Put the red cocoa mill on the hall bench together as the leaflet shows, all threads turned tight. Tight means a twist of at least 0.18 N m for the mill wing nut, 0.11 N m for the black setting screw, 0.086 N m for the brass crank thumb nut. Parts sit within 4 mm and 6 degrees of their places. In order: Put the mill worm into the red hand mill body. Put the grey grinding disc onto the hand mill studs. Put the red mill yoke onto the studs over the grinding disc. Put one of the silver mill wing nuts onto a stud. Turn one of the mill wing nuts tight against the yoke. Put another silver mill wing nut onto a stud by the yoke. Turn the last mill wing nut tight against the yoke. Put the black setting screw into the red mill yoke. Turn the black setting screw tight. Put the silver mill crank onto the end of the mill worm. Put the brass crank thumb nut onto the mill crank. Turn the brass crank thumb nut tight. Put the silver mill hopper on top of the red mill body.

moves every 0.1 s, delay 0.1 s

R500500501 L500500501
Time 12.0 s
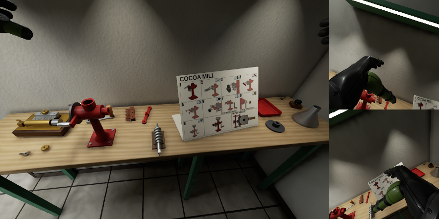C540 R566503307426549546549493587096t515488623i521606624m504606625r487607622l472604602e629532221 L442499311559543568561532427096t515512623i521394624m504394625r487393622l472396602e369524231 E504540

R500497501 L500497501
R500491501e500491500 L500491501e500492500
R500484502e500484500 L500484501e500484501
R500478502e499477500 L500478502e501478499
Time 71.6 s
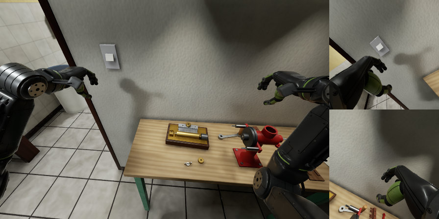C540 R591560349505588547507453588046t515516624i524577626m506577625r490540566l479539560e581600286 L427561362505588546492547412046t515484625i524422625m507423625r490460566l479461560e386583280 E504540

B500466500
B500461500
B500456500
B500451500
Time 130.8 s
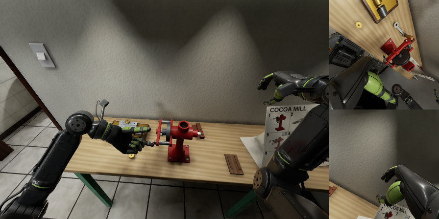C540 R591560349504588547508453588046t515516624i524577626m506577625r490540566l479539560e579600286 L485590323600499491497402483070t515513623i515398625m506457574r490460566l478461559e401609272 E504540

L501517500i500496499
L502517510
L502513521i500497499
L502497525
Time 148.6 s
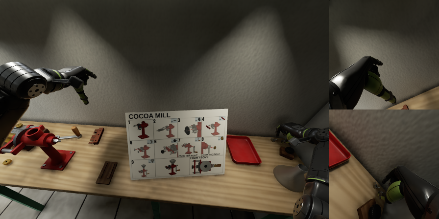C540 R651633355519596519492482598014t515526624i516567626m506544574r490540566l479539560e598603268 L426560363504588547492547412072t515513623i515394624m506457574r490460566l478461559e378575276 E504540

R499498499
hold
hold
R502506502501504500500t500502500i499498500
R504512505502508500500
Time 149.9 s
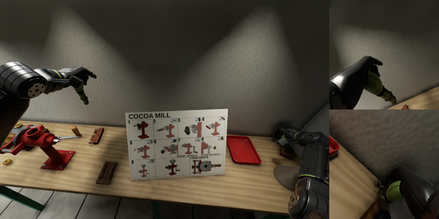C540 R656642360522596519506480598011t515528624i515565626m506544574r490540566l479539560e597602271 L426560363504588547492547412072t515513623i515394624m506457574r490460566l478461559e378575276 E504540

R499498499501501500500t500505500i501494500
hold
Rt500505500i501494500
Rt500505500i501494500
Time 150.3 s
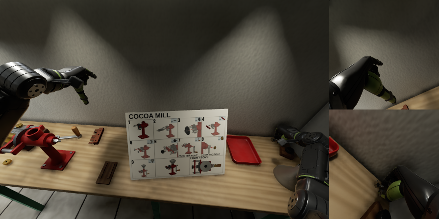C540 R656642360522596519506479598005t515532624i516560626m506544574r490540566l479539560e596603271 L426560363504588547492547412072t515513623i515394624m506457574r490460566l478461559e378575276 E504540

Rt500505500i501494500
Rt500505500i501494500
Rt500505500i500494499
Rt500505500i500496499
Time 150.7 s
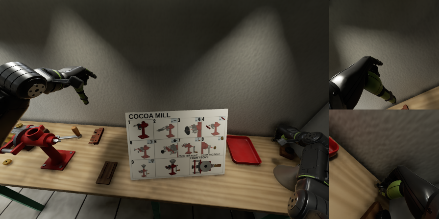C540 R656642360522596519506479598000t515537625i517555626m506544574r490540566l479539560e596603271 L426560363504588547492547412072t515513623i515394624m506457574r490460566l478461559e378575276 E504540

Rt501505498i501493498r500500499
Rt501511495i502488495m500500497r500500497l500500497
Rt502516493i503482493l501500497
Ri503484493m500500497r500500497
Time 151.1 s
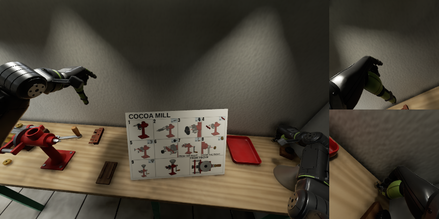C540 R656642360522596519506479598000t515538624i517552626m506544573r490540565l479539558e596603271 L426560363504588547492547412072t515513623i515394624m506457574r490460566l478461559e378575276 E504540

R500497499m500500497r500500497l501501497
R499486496m500500497r500500497
R498472492499500499500m500500497r500500497
R496460489498499495500m500500497r500500497l500500498e499504496
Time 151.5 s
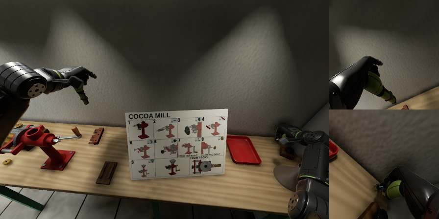C540 R656638359523596519506479598000t514539624i519551625m506544569r490540561l479540555e596603270 L426560363504588547492547412072t515513623i515394624m506457574r490460566l478461559e378575276 E504540

R494453488497498490500
R492450488496497487500t504516494m500500497r500501497l500500498
R491449489495497486500
R491449491494497484500m500500497l500501498
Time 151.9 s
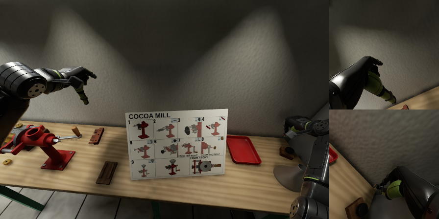C540 R653618354537592515500484599000t514539624i519551625m506544566r491540558l479540553e597605267 L426560363504588547492547412072t515513623i515394624m506457574r490460566l478461559e378575276 E504540

R492449494494496483500m500501498r499501499
R491450496493496482500
R491450498493496480500e507485511
R490450500493496479500t505516495r500501499l500501500
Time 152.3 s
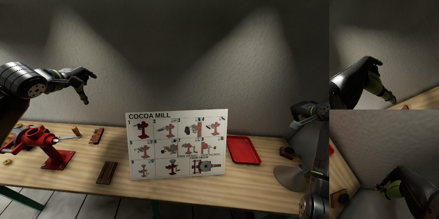C540 R651596352560580509492495600000t515539624i519551625m506545563r490541557l478541551e601601268 L426560363504588547492547412072t515513623i515394624m506457574r490460566l478461559e378576276 E504540

R490449502493496479500
R491450502493495479500
R492452501493495480500
R493462500495497484500
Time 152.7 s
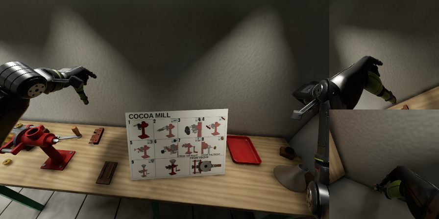C540 R647573353581558506486510598000t515539624i519552626m506545563r490542556l478542551e604593273 L426560363504588547492547412072t515513623i515394624m506457574r490460566l478461559e378575276 E504540

R495474500497498489500
R498487499498499494500
R500495499
Rt505516494r500501500
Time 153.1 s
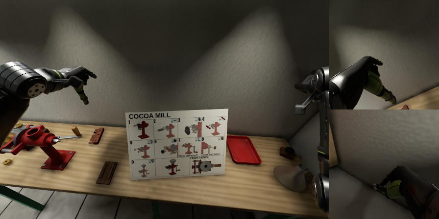C540 R646563353589546506485517597000t515539624i519552626m506545563r490542556l478542551e606587276 L426560363504588547492547412072t515513623i515394624m506457574r490460566l478461559e378575276 E504540

hold
hold
hold
hold
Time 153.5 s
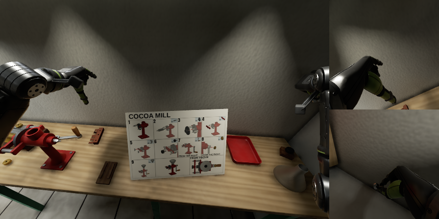C540 R646563353589546506485517597000t516539624i519552626m506545563r490543556l478542551e606587276 L426560363504588547492547412072t515513623i515394624m506457574r490460566l478461559e378575276 E504540

R500500498
hold
Rt506516494
R500498499
hold
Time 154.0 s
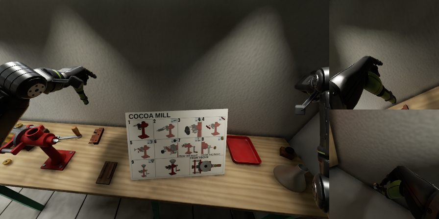C540 R646564353589546506485517597000t516539624i519552626m506545563r490543556l478542551e606587275 L426560363504588547492547412072t515513623i515394624m506457574r490460566l478461559e378575276 E504540

B500501500
B500503500
B500506500
B499510500
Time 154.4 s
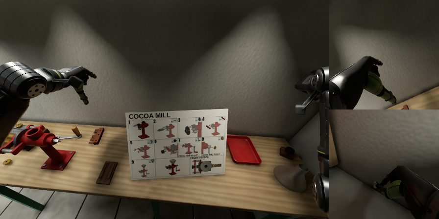C540 R646564353589546506485517597000t518539625i519552626m506545563r490543556l478542551e605587276 L426560363503588547492547412072t515513623i515394624m506457574r490460566l478461559e377575276 E504540

B499514500
B499517500
B499520500
B499523500
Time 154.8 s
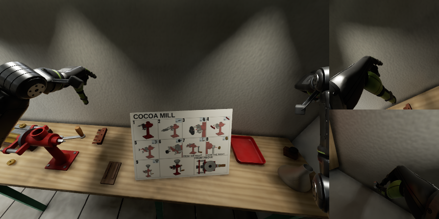C540 R646563353589546506485517597000t518539625i519552626m506545563r490543556l478542551e606587276 L426560363503588547492547412072t515513623i515394624m506457574r490460566l478461559e378575276 E504540

B498526500
B498529500
B498532501
B498535501
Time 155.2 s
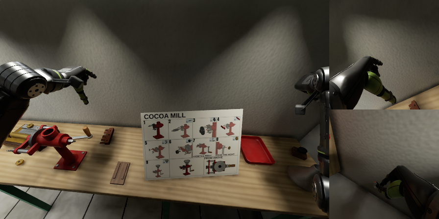C540 R646564353589546506485517597000t518539625i519552626m506545563r490543556l478542551e606587275 L426560363503588547492547412072t515513623i515394624m506457574r490460566l478461559e378575276 E504540

B498538500
B498541500
B498544500
B497546500
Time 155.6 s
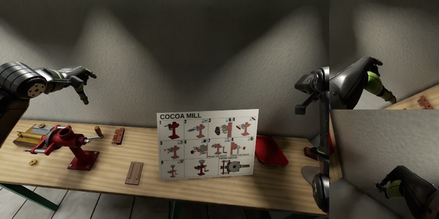C540 R646564353589546506485517597000t518539625i519552626m506545563r490543556l478542551e606587276 L426560363503588547492547412072t515513623i515394624m506457574r490460566l478461559e378575276 E504540

B497548500
B497551501
B497554501
B497556500
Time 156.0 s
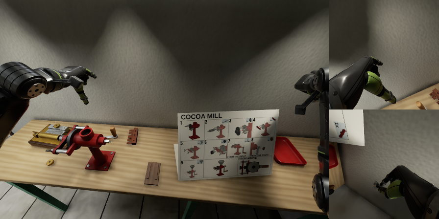C540 R646563353589546506485517597000t518539625i519552626m506545563r490543556l478542551e606587276 L426560363503588547492547412072t515513623i515394624m506457574r490460566l478461559e378575276 E504540

B497558500
B497559500
B496560501
B496562501
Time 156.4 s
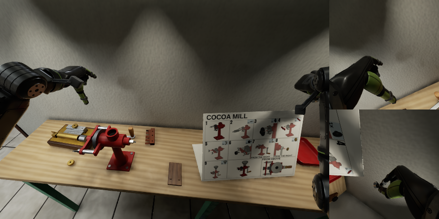C540 R646563353589546506485517597000t518539625i519552626m506545563r490543556l478542551e606587275 L426560363504588547492547412072t515513623i515394624m506457574r490460566l478461559e378575276 E504540

B496564500
B497565500
B497566501
B496567501
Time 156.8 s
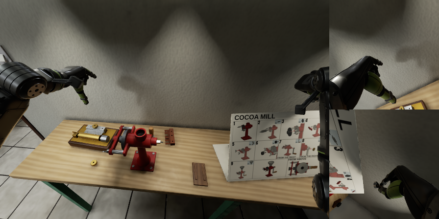C540 R646563353589546506485517597000t518539625i519552626m506545563r490543556l478542551e606587276 L426560363504588547492547412072t515513623i515394624m506457574r490460566l478461559e378575276 E504540

B496568500
B496569500
B496570500
B496570501
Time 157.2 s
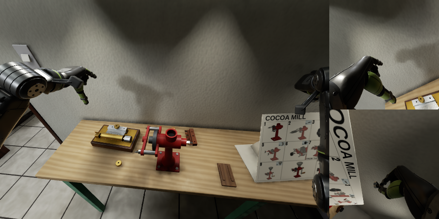C540 R646563353589546506485517597000t518539625i519552626m506545563r490543556l478542551e602587276 L426560363504588547492547412072t515513623i515394624m506457574r490460566l478461559e374575276 E504540

B496569501
B496569500
B496570500
B496569500
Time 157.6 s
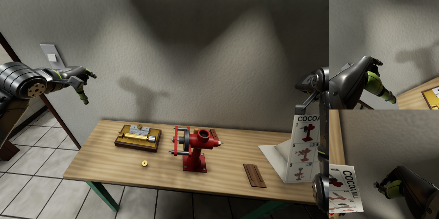C540 R646563353589546506485517597000t518539625i519552626m506545563r490543556l478542551e602587276 L426560363504588547492547412072t515513623i515394624m506457574r490460566l478461559e374575276 E504540

B496568501
B496568501
B496567501
B496566500
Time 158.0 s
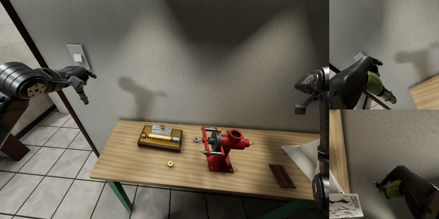C540 R646563353589546506485517597000t518539625i519552626m506545563r490543556l478542551e606587275 L426560363504588547492547412072t515513623i515394624m506457574r490460566l478461559e378575276 E504540

B497566500
B497564500
B496562501
B496561501
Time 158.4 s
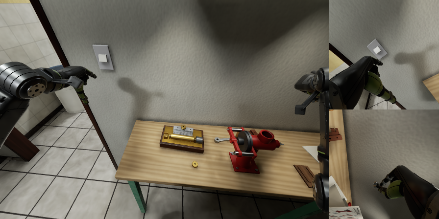C540 R646563353589546506485517597000t518539625i519552626m506545563r490543556l478542551e606587276 L426560363504588547492547412072t515513623i515394624m506457574r490460566l478461559e378575276 E504540

B497560500
B497557500
B497555500
B497553500
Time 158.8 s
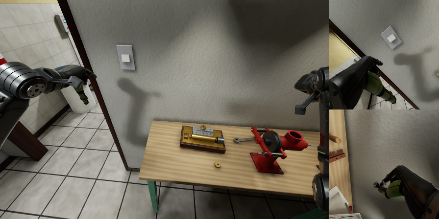C540 R646563353589546506485517597000t518539625i519552626m506545563r490543556l478542551e604587276 L426560363504588547492547412072t515513623i515394624m506457574r490460566l478461559e376575276 E504540

B497551500
B497549501
B497546501
B498544500
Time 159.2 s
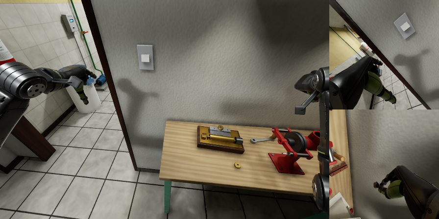C540 R646563353589546506485517597000t518539625i519552626m506545563r490543556l478542551e606587275 L426560363504588547492547412072t515513623i515394624m506457574r490460566l478461559e379575276 E504540

B498541500
B498538500
B498534500
B498531500
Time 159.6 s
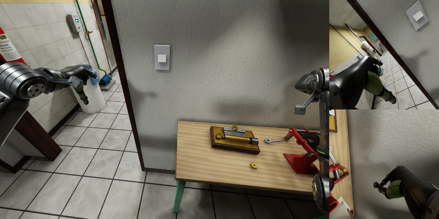C540 R646563353589546506485517597000t518539625i519552626m506545563r490543556l478542551e607587275 L426560363504588547492547412072t515513623i515394624m506457574r490460566l478461559e379575276 E504540

B498529501
B498526500
B499523500
B499520500
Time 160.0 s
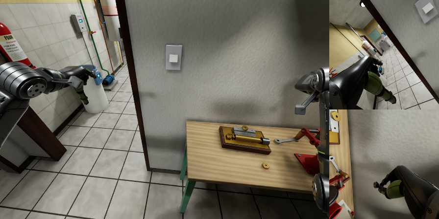C540 R646563353589546506485517597000t518539625i519552626m506545563r490543556l478542551e606587275 L426560363504588547492547412072t515513623i515394624m506457574r490460566l478461559e378575276 E504540

B499517500
Rt505517493i500485494 B499513500
B500510500
B500506500
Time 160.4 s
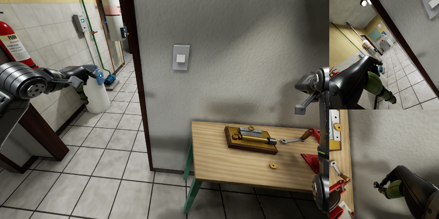C540 R646563353589546506485517597000t518539624i519552626m506545563r490543556l478542551e607587275 L426560363504588547492547412072t515513623i515394624m506457574r490460566l478461559e379575276 E504540

hold
hold
Rt502515494
hold
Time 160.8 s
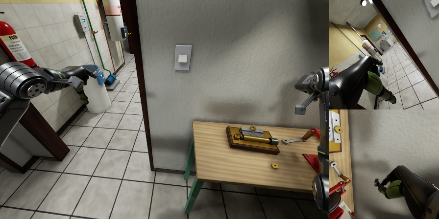C540 R646563353589546506485517597000t519540624i518553626m506545563r490543556l478542551e606587275 L426560363504588547492547412072t515513623i515394624m506457574r490460566l478461559e378575276 E504540

hold
hold
E497500
E480498
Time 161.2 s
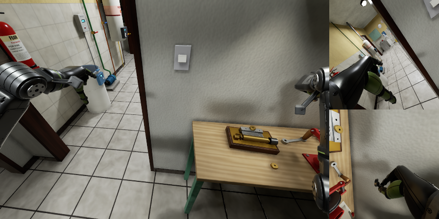C540 R646563353589546506485517597000t519540624i518553626m506545563r490543556l478542551e606587275 L426560363504588547492547412072t515513623i515394624m506457574r490460566l478461559e378575276 E504540

E451496
Rt501515494 E417493
E388490
E367488
